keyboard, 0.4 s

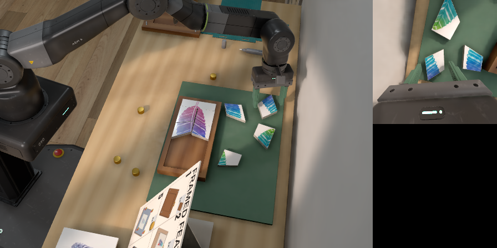R 252 1001 910, 2 99 -14, -99 0 -14, 69. Base. Camera 1039, 0 77 63, 100 0 0

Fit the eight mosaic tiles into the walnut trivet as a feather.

> a1 f9 w1 x22
